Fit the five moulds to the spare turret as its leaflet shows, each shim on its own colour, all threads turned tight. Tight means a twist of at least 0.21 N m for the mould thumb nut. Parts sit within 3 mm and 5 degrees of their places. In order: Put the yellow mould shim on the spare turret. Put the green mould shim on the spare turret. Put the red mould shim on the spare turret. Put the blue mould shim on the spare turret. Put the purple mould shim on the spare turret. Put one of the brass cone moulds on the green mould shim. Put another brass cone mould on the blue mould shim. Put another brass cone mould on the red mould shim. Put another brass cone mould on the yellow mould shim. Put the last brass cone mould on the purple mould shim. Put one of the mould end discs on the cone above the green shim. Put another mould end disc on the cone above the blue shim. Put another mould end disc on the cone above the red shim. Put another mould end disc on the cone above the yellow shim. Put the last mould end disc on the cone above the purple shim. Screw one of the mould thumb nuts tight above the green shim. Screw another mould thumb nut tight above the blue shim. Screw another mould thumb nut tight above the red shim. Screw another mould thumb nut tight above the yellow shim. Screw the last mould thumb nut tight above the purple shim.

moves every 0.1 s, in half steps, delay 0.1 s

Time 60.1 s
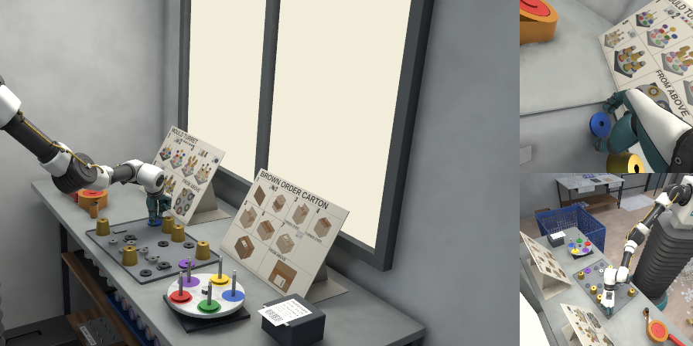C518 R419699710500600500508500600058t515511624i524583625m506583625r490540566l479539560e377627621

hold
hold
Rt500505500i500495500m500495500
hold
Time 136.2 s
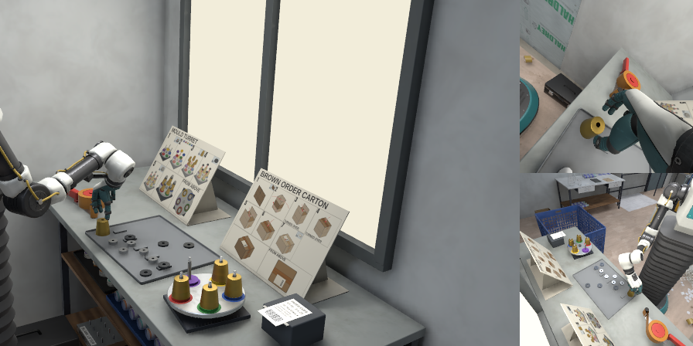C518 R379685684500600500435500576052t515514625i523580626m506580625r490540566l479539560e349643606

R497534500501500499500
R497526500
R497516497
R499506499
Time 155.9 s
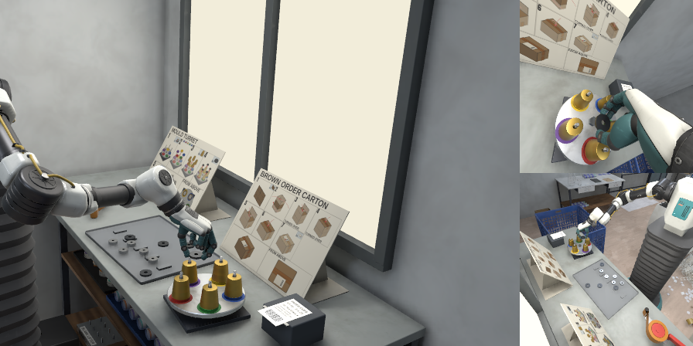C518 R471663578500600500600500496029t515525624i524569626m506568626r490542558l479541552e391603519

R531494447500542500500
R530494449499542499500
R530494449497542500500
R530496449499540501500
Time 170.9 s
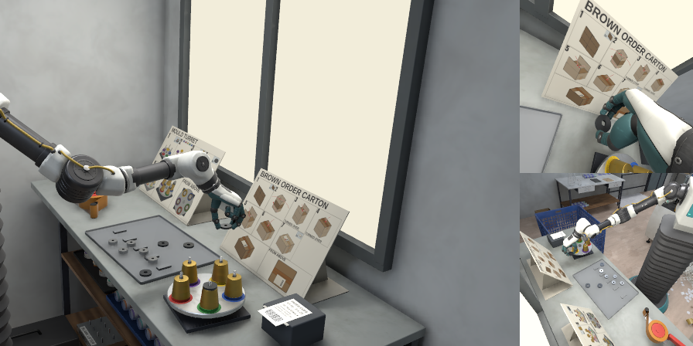C518 R488663624500600500595500532029t515524624i524567626m506568625r490542558l479541552e395614574

B503486436
B502488447
B501491460
B501495475
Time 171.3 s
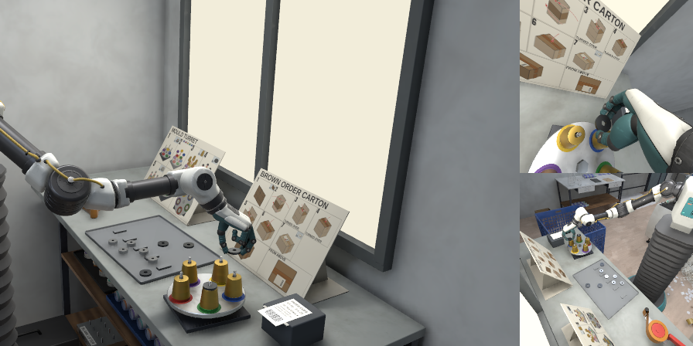C518 R495663585500600500599500514029t515524624i524567626m506568625r490542558l479541552e395615553

hold
hold
hold
hold
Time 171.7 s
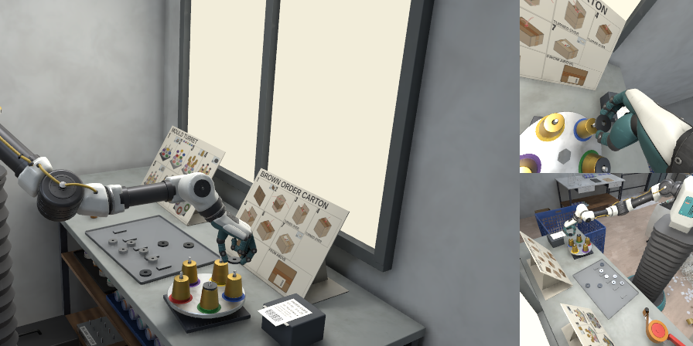C518 R495662575500600500600500510029t515524624i524567626m506568625r490542558l479541552e394615547

hold
hold
hold
hold
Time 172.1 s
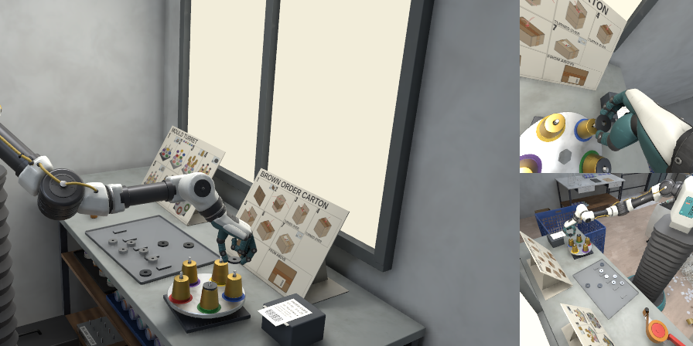C518 R495663575500600500600500510029t515524624i524567626m506568625r490542558l479541552e394615548

R497504500
R499514501
R501522501
R501520501
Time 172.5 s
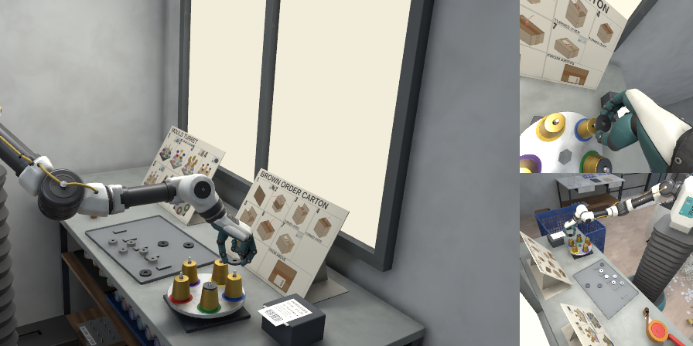C518 R495664575500600499600500510029t515524624i524567626m506568625r490542558l479541552e394615549

R499516501
R497510500
R497508500
R496512499
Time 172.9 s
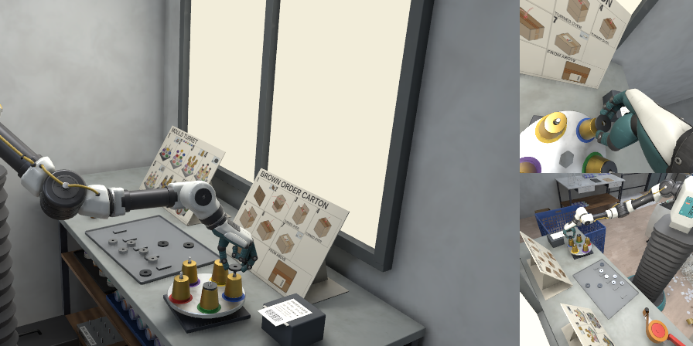C518 R496668576500600500600500510029t515524624i524567626m506568625r490542558l479541552e394616551

R494516500
R496516502
R497514500
R497510500
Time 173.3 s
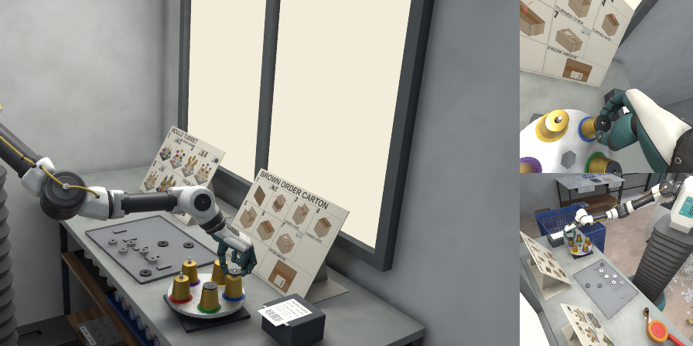C518 R496672576500600500600500510029t515524624i524567626m506568625r490542558l479541552e393617553

R497504500
hold
hold
Rt500505499m500498500l500500501
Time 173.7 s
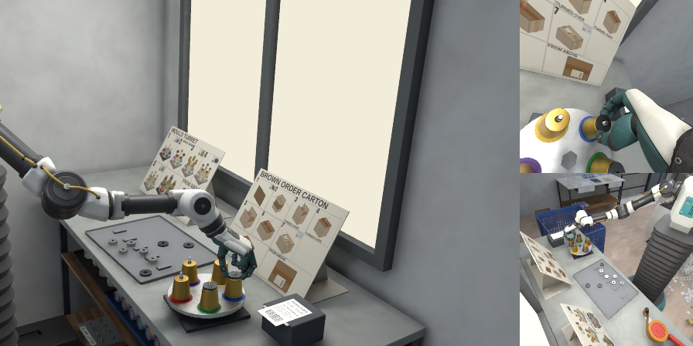C518 R496674576500600500600500510029t515524624i524567626m506568625r490542558l479541552e393617554

Rt500502500i500499500m500499500l500500501
Rt500499500i500501500m500501500l500500499
Rt500497500i500503500m500503500l500500499
Rt500495500i500505500m500505500
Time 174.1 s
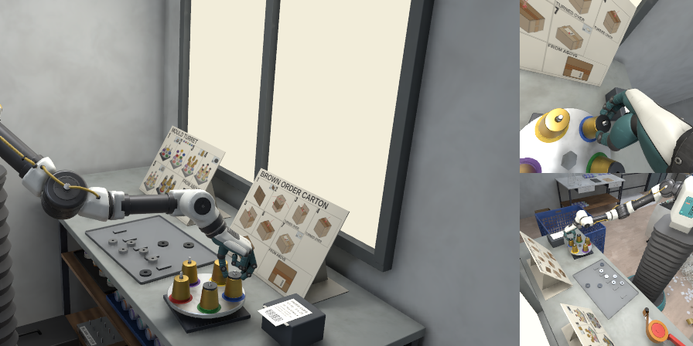C518 R496674576500600500600500510030t515523625i524568626m506568626r490542558l478541553e393617554

Rt500494500i500509500m500506500r500500502l501499503
Rt500497500i500506500l500499503
Rr500497504
Rt500501500i499500499r500498504l500500502
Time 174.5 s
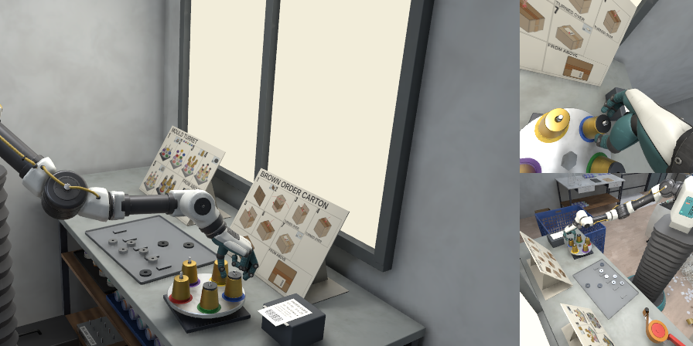C518 R496674576500600500600500510043t515517625i524576626m506574626r490542560l479540554e393617554

hold
R496492499r500500502l501500502
R496478499r500500502
R497460500r500500502l500500502
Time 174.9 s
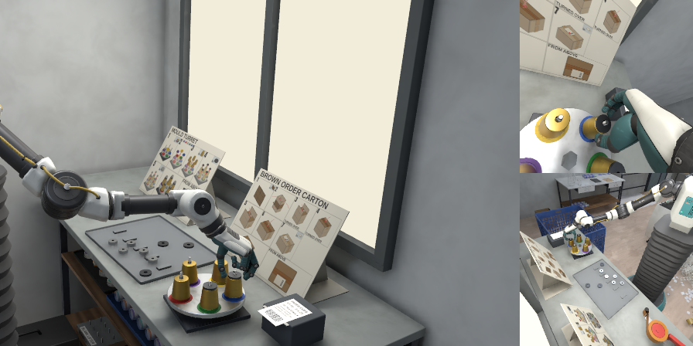C518 R496673576500600500600500510042t515518624i523576625m506575626r490540564l479539557e393617553

R497442500
R496436499r500500501l500500502
R496454499
R497476500
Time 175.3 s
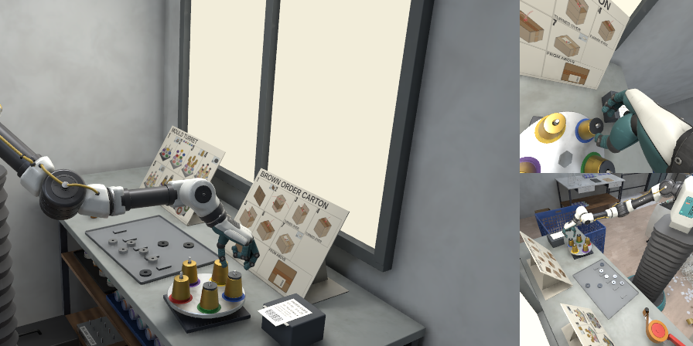C518 R496665576500600500600500510042t515518624i523576625m506575626r490540566l478539559e394615550

R496494502
hold
hold
Rt500499500i500501501
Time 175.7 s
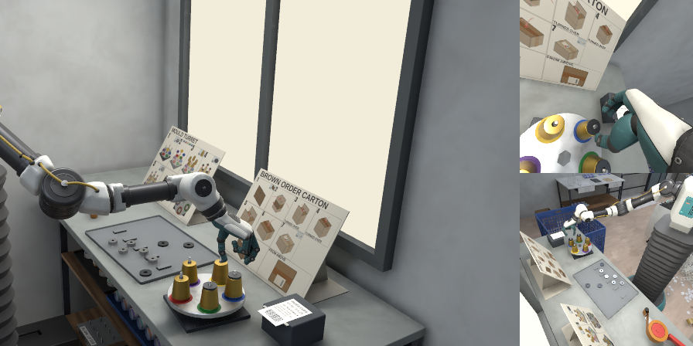C518 R496662576500600500600500510042t515518624i523576625m506575626r490540566l479539559e394614549

Rt500493501i499509502m499490495
Rt500482501i496518501m499477480
Rt500475499i493522499m500471461
Rt500478497i494519497m501481457
